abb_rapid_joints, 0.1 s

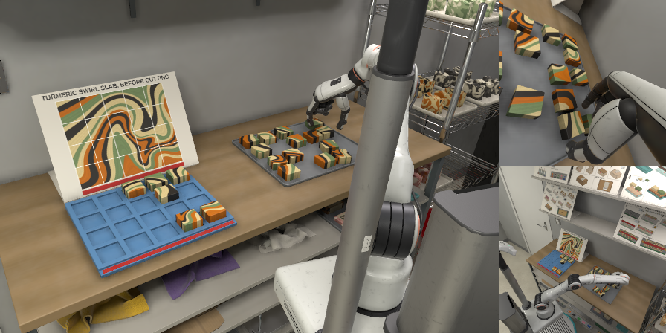R joints 29 47 58 16 84 -130, 750 -232 54, 15 -8 -98, 48 88 0, 52, tips 21 16 176, 22 117 178, 9 62 105, -14 57 94, -31 55 85. Torso joints 461. Base. Camera -507 507 724, 80 -29 -52, -32 -95 4
MoveAbsJ [29.1,47.0,57.8,15.5,83.8,-130.2], vmax, fine, tool0;
g_MoveTo 52.4;
Set_thumb [20.8,15.8,176.1];
Set_index [21.5,117.1,177.7];
Set_middle [8.7,61.8,105.1];
Set_ring [-13.8,57.4,93.6];
Set_little [-30.6,55.3,84.8];
Set_torso [460.6];
Set_base [0.0,0.0,0.0];

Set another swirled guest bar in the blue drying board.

MoveAbsJ [29.1,47.5,59.4,16.8,81.8,-130.9], vmax, fine, tool0;
g_MoveTo 44.2;
Set_thumb [21.7,21.7,176.1];
Set_index [21.5,111.9,177.7];
Set_middle [8.7,61.9,105.0];
Set_ring [-13.9,57.4,93.6];
Set_little [-30.0,55.6,84.1];
Set_base [-0.1,0.1,0.0];
